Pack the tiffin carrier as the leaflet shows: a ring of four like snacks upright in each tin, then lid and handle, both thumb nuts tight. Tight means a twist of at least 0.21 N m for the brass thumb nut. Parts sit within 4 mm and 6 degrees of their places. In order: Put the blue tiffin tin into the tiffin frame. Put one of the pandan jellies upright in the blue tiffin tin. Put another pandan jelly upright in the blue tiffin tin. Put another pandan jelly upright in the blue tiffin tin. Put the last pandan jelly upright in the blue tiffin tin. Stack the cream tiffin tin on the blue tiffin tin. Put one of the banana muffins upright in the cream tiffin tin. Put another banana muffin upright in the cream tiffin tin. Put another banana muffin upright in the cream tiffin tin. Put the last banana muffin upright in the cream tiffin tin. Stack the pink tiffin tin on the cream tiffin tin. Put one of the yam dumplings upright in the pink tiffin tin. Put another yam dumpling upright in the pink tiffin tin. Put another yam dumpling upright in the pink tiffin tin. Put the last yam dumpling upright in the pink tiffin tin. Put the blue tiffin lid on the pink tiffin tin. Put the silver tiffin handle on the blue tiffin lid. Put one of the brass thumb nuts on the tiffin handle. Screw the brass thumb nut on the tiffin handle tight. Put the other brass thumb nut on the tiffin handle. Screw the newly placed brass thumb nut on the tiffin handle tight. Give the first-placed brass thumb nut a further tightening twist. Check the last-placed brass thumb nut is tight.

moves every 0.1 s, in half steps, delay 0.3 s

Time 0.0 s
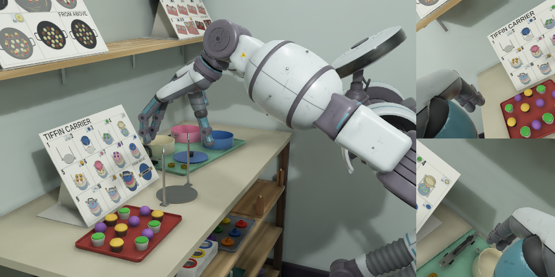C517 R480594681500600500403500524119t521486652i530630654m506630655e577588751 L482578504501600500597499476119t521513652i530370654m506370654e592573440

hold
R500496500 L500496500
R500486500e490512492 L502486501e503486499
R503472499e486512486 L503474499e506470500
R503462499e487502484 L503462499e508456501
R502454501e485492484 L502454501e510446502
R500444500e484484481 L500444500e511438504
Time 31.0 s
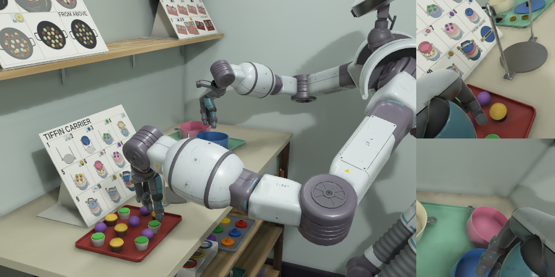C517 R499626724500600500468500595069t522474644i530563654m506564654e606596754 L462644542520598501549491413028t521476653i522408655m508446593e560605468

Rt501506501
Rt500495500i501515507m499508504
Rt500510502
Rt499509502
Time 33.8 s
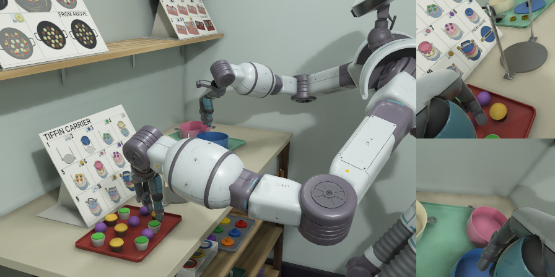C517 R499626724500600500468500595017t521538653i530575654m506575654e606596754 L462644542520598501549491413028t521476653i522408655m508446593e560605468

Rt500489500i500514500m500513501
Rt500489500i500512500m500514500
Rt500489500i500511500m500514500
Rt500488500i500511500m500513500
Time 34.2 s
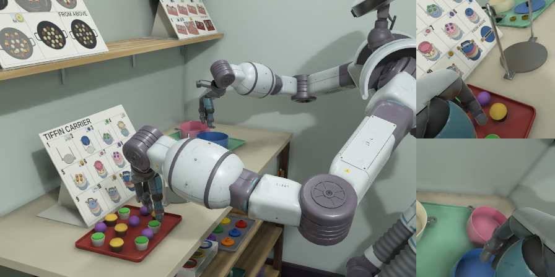C517 R499626724500600500468500595043t521525653i530589655m506588654e606596754 L462644542520598501549491413028t521476653i522408655m508446593e560605468

Rt500488500i500511500m500512500
Rt500488500i500511500m500511500
R501500503t500489500i500510500m500511500 L501500503
R502500505t501492501i500511500m500511500 L502500505 B500503500
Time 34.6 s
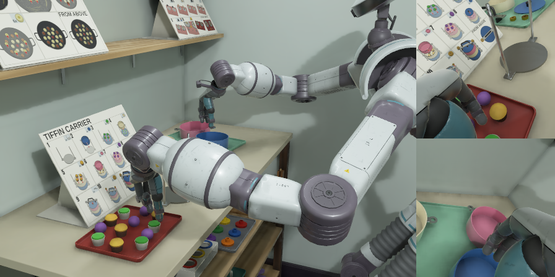C517 R499626724500600500468500595073t521512653i530605655m506605655e606596754 L462644542520598501549491413028t521476653i522408655m508446593e560605468

R505500510t501493500m500511500 L505500510 B501505500
R506500513t500489498i500511498m500511499 L506500513 B501508500
R506500517t500487495i500511496m500511497 L506502517 B501510500
R509500522t500487494i500507496m500511495 L507502522 B501512500
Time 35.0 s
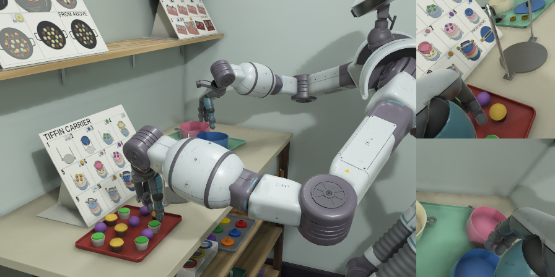C517 R499626724500600500468500595102t521497654i530619655m506619655e606596754 L462644542520598501549491413028t521476653i522408655m508446593e560606468

R510498525t500487493i500510494m500509494 L510500525 B502513500
R510500525t500488493i500511493m500508494 L511500528 B502515500
R511502528t499488493i500514491m500508494 L511500528 B502516500
R510500530t499489492i500512491m500508494 L511502528 B502516500
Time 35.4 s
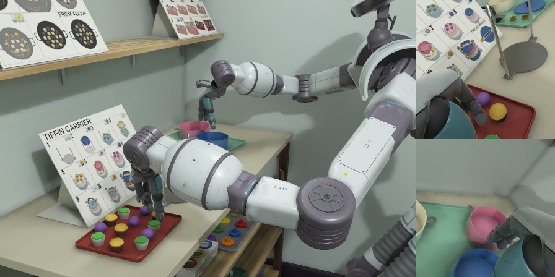C517 R499626724500600500468501595119t522481649i530632653m505635652e607595752 L462644542520598501549491413028t521476653i522408655m508446593e558606465

R513498528t498489489i500512490m500511491 L511500528 B502515500
R512500530t501490489i500512489m500514488 L511500528 B502515500
R511502528t501493492i500507493 L511498528 B502514500
R508500524t501496496i500506494m500508494e517488511 L510500525 B502513501
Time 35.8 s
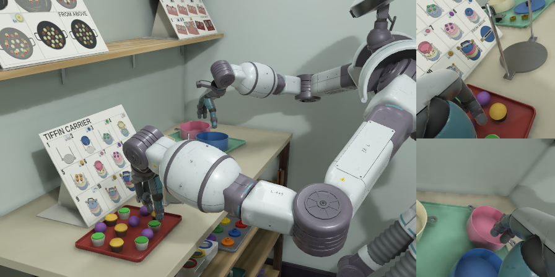C517 R499626724500600499468501595119t521467641i530646643m505645644e609594748 L462644542520598501549491414028t521476653i522408655m508446593e556608460

R507500520 L507500522 B502512501
R508500518 L506500517 B501510500
R506500513 L506500513 B501507500
R505500510 L507500511 B501505500
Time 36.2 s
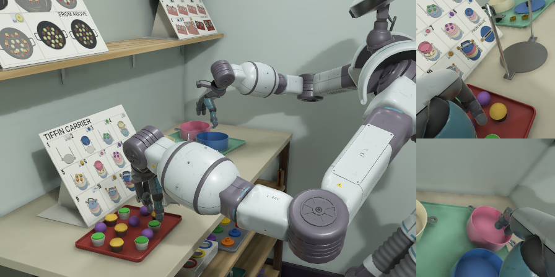C517 R499626724500600500468501595119t521457631i530658632m505659633e611593745 L462644542519598501549491414028t521476653i522408655m508446593e553609456

hold
hold
hold
hold
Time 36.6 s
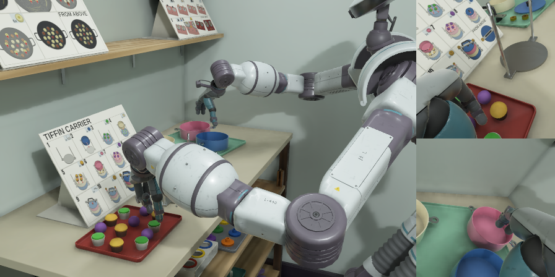C517 R498626723500600500468500595119t521456630i530660630m505660632e612592743 L462644541519598501549491414028t521476653i522408655m508446593e551610453

R503512503500486500500t500503502i500497503m501497503
R503524508500472500500t500505504i500495505m501494505
R507534511500464500500t500505504i500495505m500494505
R507534511499462502500t500504505i500495505m500495505
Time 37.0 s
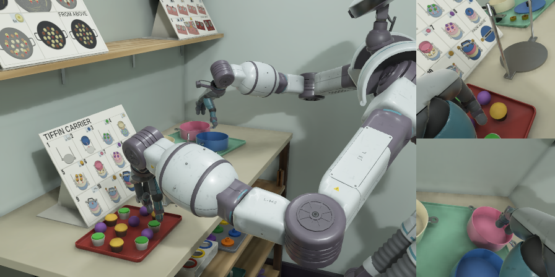C517 R498626723500600500468500595119t521456630i530660630m505660632e612592743 L462644542520598501549491414028t521476653i522408655m508446593e551610453

R508534514499462502500i500499500m499500500
R509532516499462502500t500504503i500496502m500498501
R511526521499462502500t500500501i500498502m500499501
R514520526499462502500t500502501i500499501m500499501
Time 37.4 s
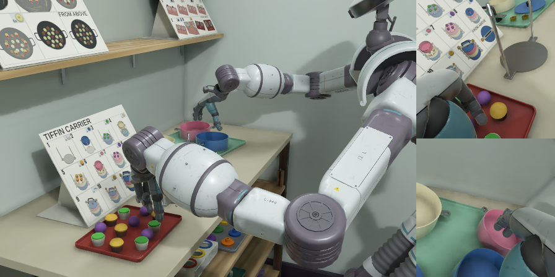C517 R499632725501600500447500585119t521461634i530655636m506654638e620591745 L462644542520598501549491414028t521476653i522408655m508446593e551610453

R516516532497462501500t500506504i500497502m500497501
R516514532497464501500t500500501i500500501m500499500
R510516523499474502500i500501500e539478510
R505520510499484502500i500501499m500501500e519486505
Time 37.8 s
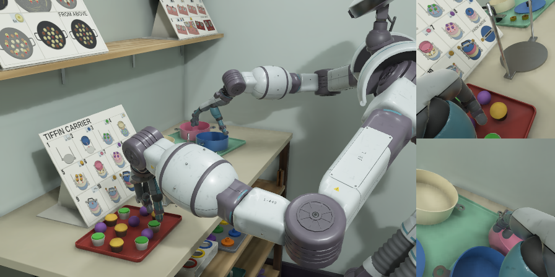C517 R501638729501600501426500567119t521463637i530652638m506653639e631587749 L462644542520598501549491414028t521476653i522408655m508446593e551610453

R501516503
Rt500499499
hold
hold
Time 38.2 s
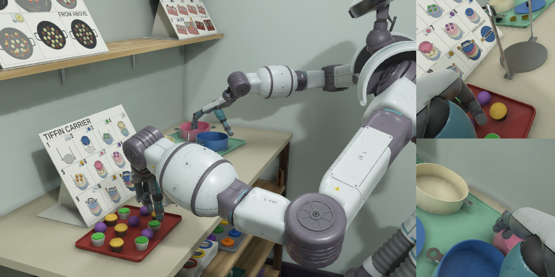C517 R504641734500600500414500551119t521464639i530652638m506652639e638583751 L462644542520598501549491414028t521476653i522408655m508446593e551610453

R499510502
R497520501t500502502i500500501m500499502
R498526499t500506504i500496504m500496504
R498522499499502502500t500506503i500493506m500495504
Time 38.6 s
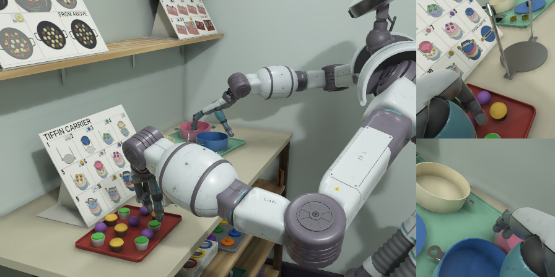C517 R504642734500600500414500551119t521463638i530651638m506652639e639583751 L462644542520598501549491414028t521476653i522408655m508446593e551610453

Ri500495504m500494504
R502504501500500500500i500495504m500495504
Ri500496503m500496504
Rt500496499i500495504m500495504
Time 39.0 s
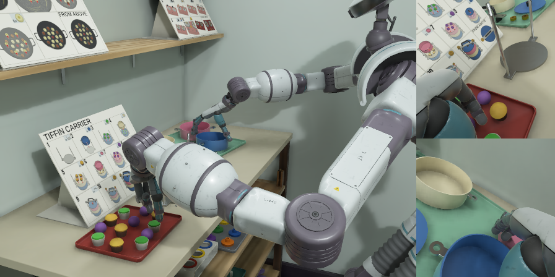C517 R503647734500600500414500552119t521468641i530647642m506648643e639585750 L462644542520598501549491414028t521476653i522408655m508446593e551610453

Rt500494497i500494504m500494504
Ri500494504m500494504
Ri500494504m500494504
Rt500499499i500494503m500494503
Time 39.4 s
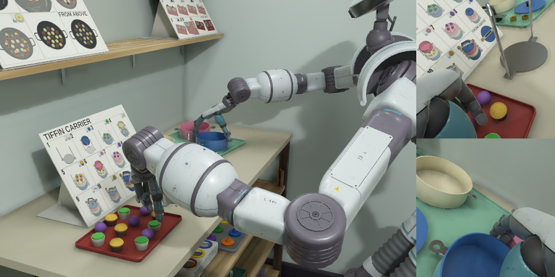C517 R503647734500600500414500551119t521469642i530643646m506643647e639585750 L462644542520598501549491414028t521476653i522408655m508446593e551610453

Ri500499500m500494503
Rm500494503
Rm500495502
Rt500502502i500499501m500499500
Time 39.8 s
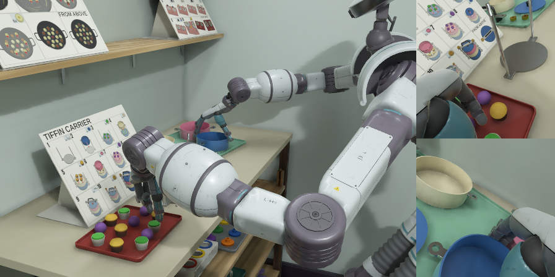C517 R503647734500600500414500551119t522463639i530636650m506636652e639585750 L462644542520598501549491414028t521476653i522408655m508446593e551610453

Rt500508505i500493503m500498500
Rt500515508i500487504m500495500
Rt500522509i500482505m500490501
Rt500520507m500490501
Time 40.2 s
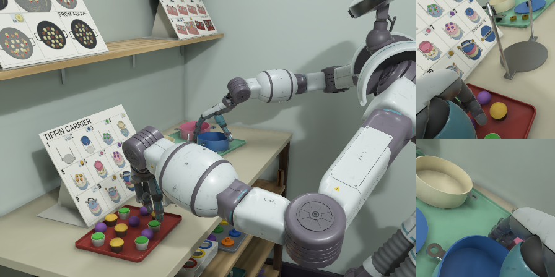C517 R503647734500600500414500551119t521464640i530636650m506631654e639585750 L462644542520598501549491414028t521476653i522408655m508446593e551610453

Rt500521506i499482505m500486501
Rt499519506i499480506m500485502
Rt497517504i499478506
Rt496516504m501482502
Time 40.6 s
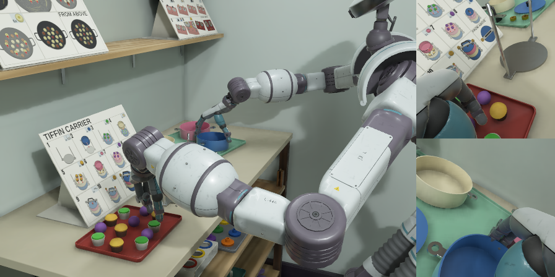C517 R504647734500600499414500551119t523473645i530633651m506632654e639585750 L462644542520598501549491414028t521476653i522408655m508446593e551610453

R500500500
R501486498
R498468495
R493450478t496515503i499476506
R489440455
R484430434
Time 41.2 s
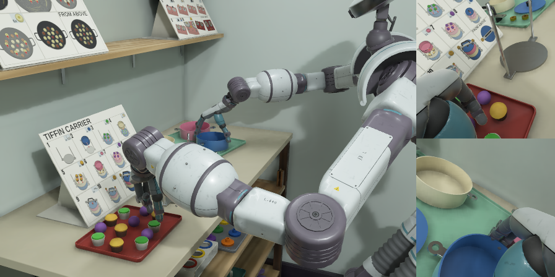C517 R504646734500600499414500551119t523474646i530634651m506632654e639584750 L462644542520598501549491414028t521476653i522408655m508446593e551610453

R481424420e453498495
R479422413500498500500
R478424412500496500500t495514503
R477430408501494498500
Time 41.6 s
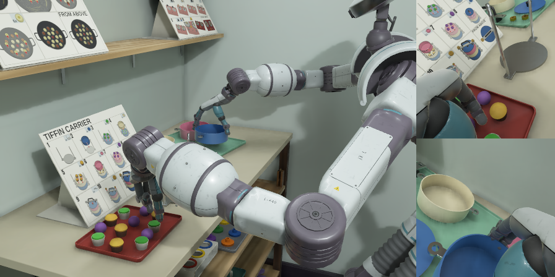C517 R502634726499600499414500551119t523474646i531634651m506632654e635584750 L462644542520598501549491414028t521476653i522408655m508446593e551610453

R478434406501494498500
R477440402500494500500
R476446399500494500500e417504471
R476452395501494498500e412502467
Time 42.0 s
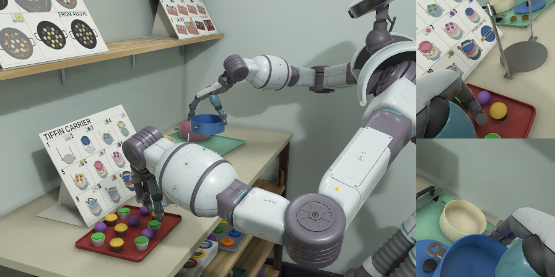C517 R497619708499600500413499549119t522474645i531634652m506632654e622585748 L462644542520598501549491414028t521476653i522408655m508446593e551610453

R475456392501494498500e408502461
R475462390500494500500e407504456
R475464392500494500500t496513503i498476506e410502451
R475468390500492500500e409500446
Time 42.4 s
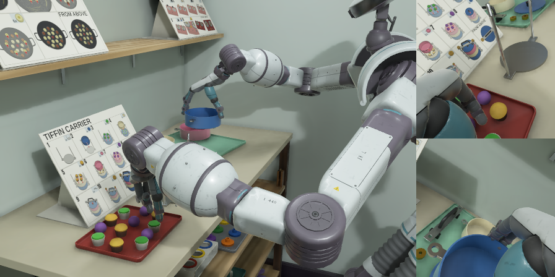C517 R492607687499600500411499546119t522474645i531634652m506632654e605586742 L462644542520598501549491414028t521476653i522408655m508446593e551609453

R473472389e411498441
R474478388500496500500e411500434
R474476388e413494431
R474480388e416474434
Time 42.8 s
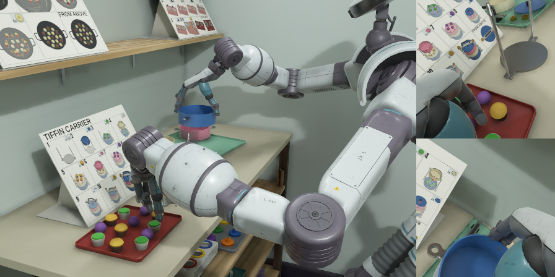C517 R488601667499600500409499542119t521473645i531634652m506632654e586587732 L462644542520598501549491414028t521476653i522408655m508446593e551609453

R474480388t497513503e421452438
R474478388e425432439
R476484388e431428440
R475490390e435438435
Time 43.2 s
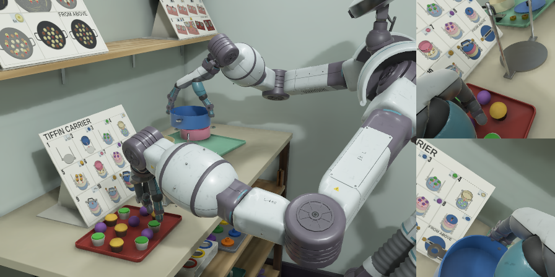C517 R481596640499600500408499540119t521473645i530633652m506631654e568585718 L462644542520598501549491414028t521476653i522408655m508446593e551610453

R477500397e443466429
R484516423e462496443
R489522455t498512503
R496518483
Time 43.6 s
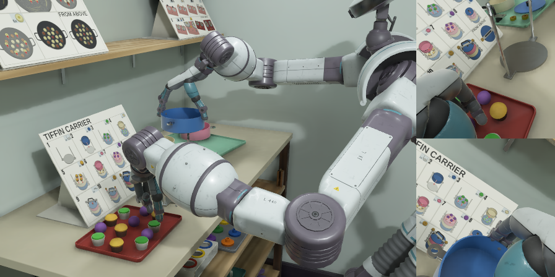C517 R477593620499600501408499540119t521473645i530633652m506631655e552571704 L462644542520598501549491414028t521476653i522408655m508446593e551610453

hold
R502498501
hold
hold
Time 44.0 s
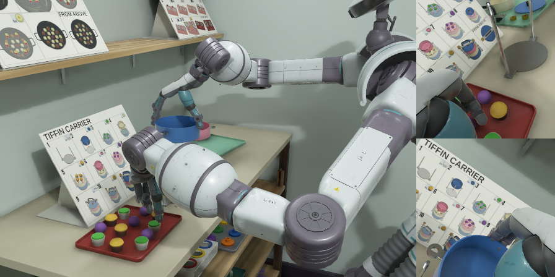C517 R473597605500600501408499540119t521473645i530633652m506631655e547571696 L462644542520598501549491414028t521476653i522408655m508446593e551610453

hold
R495512502497500501500
R492524505495500502500
R494536504496500500500
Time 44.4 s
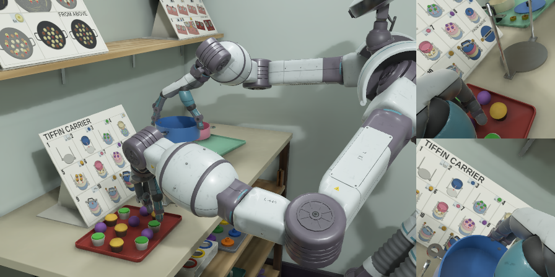C517 R473596605499600500408499540119t521473645i530633652m506631655e547571696 L462644542520598501549491414028t521476653i522408655m508446593e551610453

R499540502
R501538498
R500530500
R500516500e503504503
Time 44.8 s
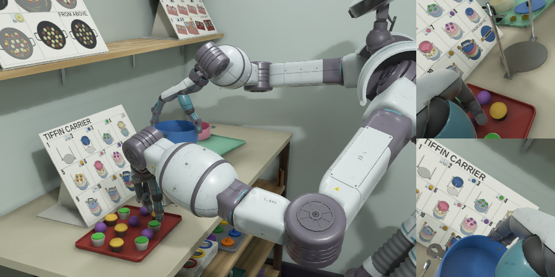C517 R472600606498600498408499540119t521473645i530633652m506631655e548575697 L462644542520598501549491414028t521476653i522408655m508446593e551610453

Ri498476506m502483502e501496503
hold
hold
hold
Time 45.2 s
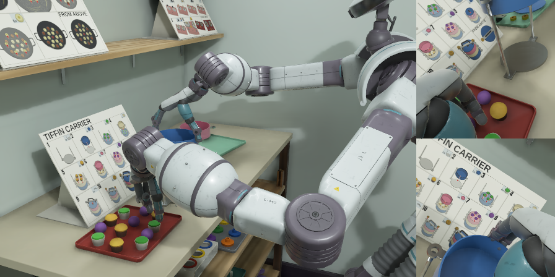C517 R472608606499600498408500540119t521473645i530633652m506631655e549578697 L462644542520598501549491414028t521476653i522408655m508446593e551610453

R500500500
R502504501
R502508501
R502510501
R500510500
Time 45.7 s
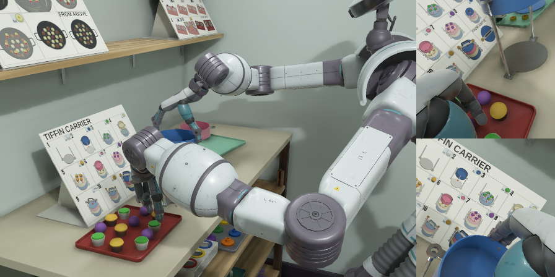C517 R472607606499600498408500540119t521473645i530633652m506631655e549578697 L462644542520598501549491414028t521476653i522408655m508446593e551609453

R500510500
R500506500
Rt499512503i498475505
hold
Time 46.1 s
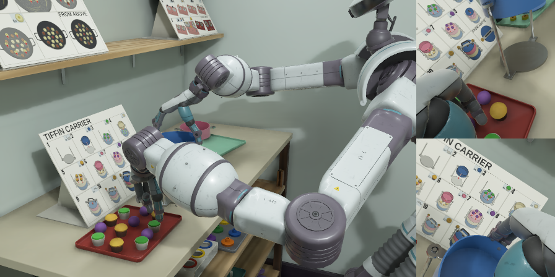C517 R472609606499600498408500540119t521473645i530633652m506631655e550579698 L462644542520598501549491414028t521476653i522408655m508446593e551609453

hold
R500518500499500502500
R500538500
R500558500e507528503
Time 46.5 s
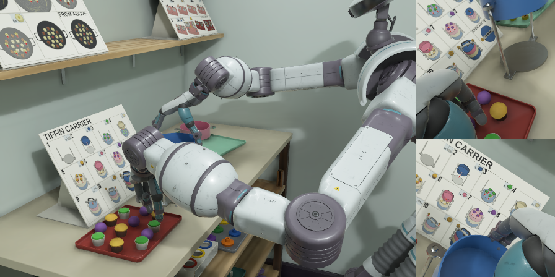C517 R472610606499600498408500540119t522473645i530633652m506630655e550580698 L462644542520598501549491414028t521476653i522408655m508446593e551609453

R500564500e508528501
R501572498e512534502
R501568498t496512503i498477505m501483501e513534501
R503570499e511534498
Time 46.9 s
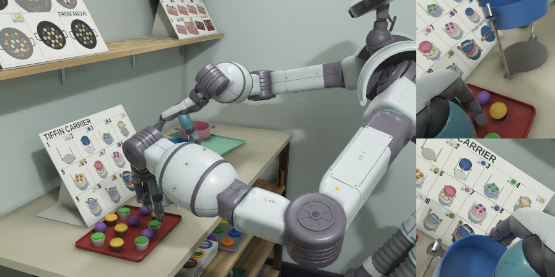C517 R472617606498600497408499540119t523473645i530632652m506630655e551583698 L462644542520598501549491414028t521476653i522408655m508446593e551610453

R501570498e511534498
R500566500e511532498
R500560500e510530497
R500544500e507520498
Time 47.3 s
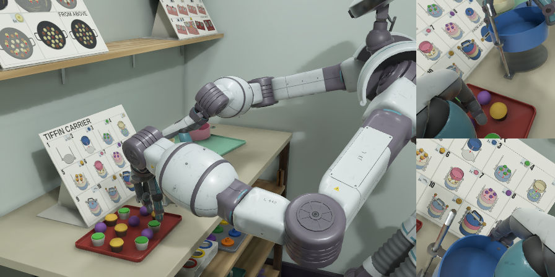C517 R472632606498600497408499540119t522473645i530632652m506631655e553590698 L462644542520598501549491414028t521476653i522408655m508446593e551610453

R501530498t497511504i498483504m501487501
R501514498t498503502i499494502m500496501
Rt500500499i500501500m500501500
R502504501t501500499
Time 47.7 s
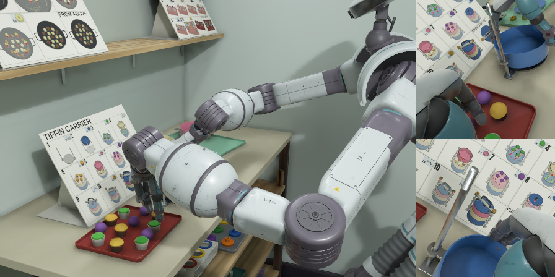C517 R472645606498600497408499540119t522473645i530632652m506631655e555596697 L462644542520598501549491414028t521476653i522408655m508446593e551610453

Ri500500499m500501499
Rt500499499i500499499
Rt500497498i500501498m500502498
Rt497494496i499509494m500508494
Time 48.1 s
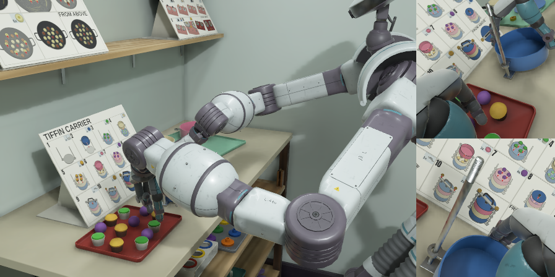C517 R472646606498600497408499540119t522471644i530635651m506632655e555597697 L462644542520598501549491414028t521476653i522408655m508446593e551610453

Rt496491494i499514490m500513490
Rt499494495i499511492m500513490
Rt501499499i500506496
Rt501503502
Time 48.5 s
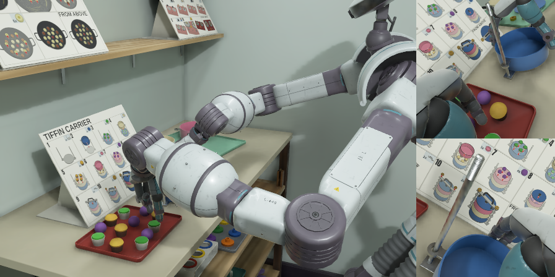C517 R472647606498600497408499540119t522468641i530637649m506635652e556597697 L462644542520598501549491414028t521476653i522408655m508446593e551610453

Rt501504503
hold
Rt500503501
Rt500502501
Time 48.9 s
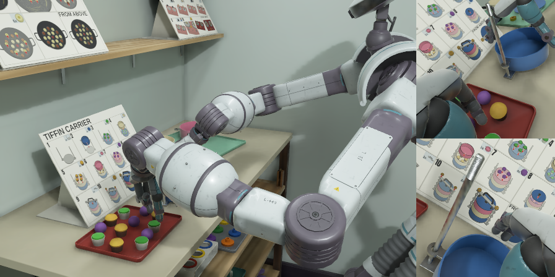C517 R472647606498600497408499540119t522465639i530648641m506648642e556597697 L462644542520598501549491414028t521476653i522408655m508446593e551610453

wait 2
R500478500 L499492502
R500450500 L499484504
R500418500e486460503 L499494504
R500404500e482450502 L499510502
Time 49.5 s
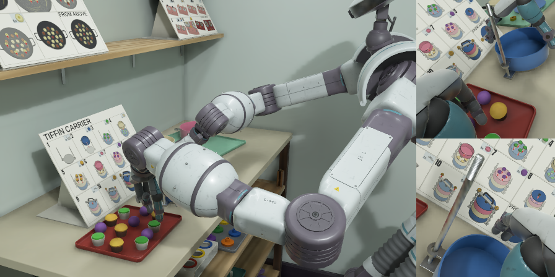C517 R472647606498600497408499540119t521468641i530648641m506648642e556597697 L462644542520598501549491414028t521476653i522408655m508446593e551610453

R498408499e483452500 L500512500
R500426500t500498499i500502499m500502499e487464499
R501450515t500497498i500504497m500504497e498474510 L500502500
R501468537i500503497
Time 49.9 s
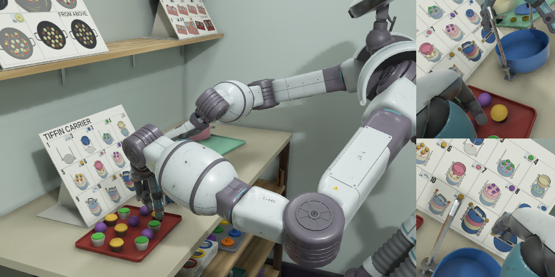C517 R472635606497600497408499540119t522468641i530648641m506648642e553590698 L462643542520598501549491414028t521476653i522408655m508446593e551610454

R500472568t500497498
R501470592e542480565
R500472607e552478573
R496478612500502500500e555482570
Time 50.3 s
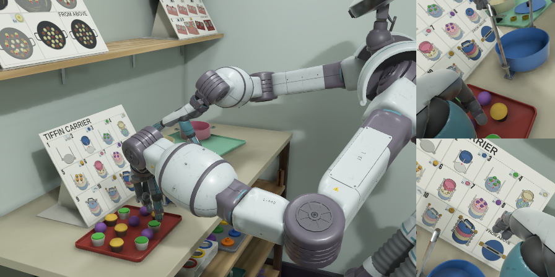C517 R472620609497600497408499540119t521464639i530651639m506652640e553584701 L462644542520598501549491414028t521476653i522408655m508446593e551610454

R487490613500508500500e551488558
R482504611500516500500e544494547
R475514610501518498500e538498536
R472522609503518499500e534500530
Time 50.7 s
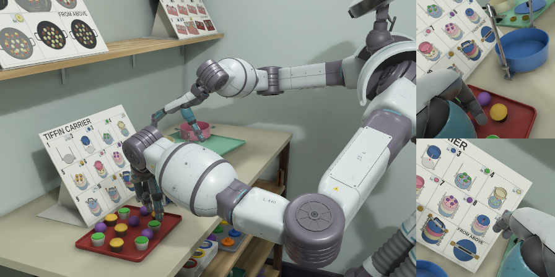C517 R472614630497600497408499540119t521463638i530652638m506652639e563580715 L462644542520598501549491414028t521476653i522408655m508446593e551610454

R468524608502518501500e531500527
R469530606502520501500e526504521
R467532605502520501500e521506517
R464534602502518501500e517506511
